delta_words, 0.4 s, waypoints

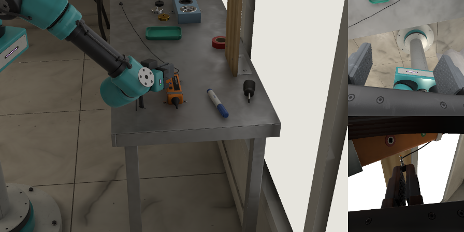R -20 727 1341, 64 12 76, -76 14 63, 6. L -129 474 1638, 0 100 0, -28 0 -96, 94. Camera 801, 0 55 84, 100 0 0

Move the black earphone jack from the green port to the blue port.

R right 3 down 2 near 3 tipaway 6 cw 6 tipleft 4 close 6 L right 0
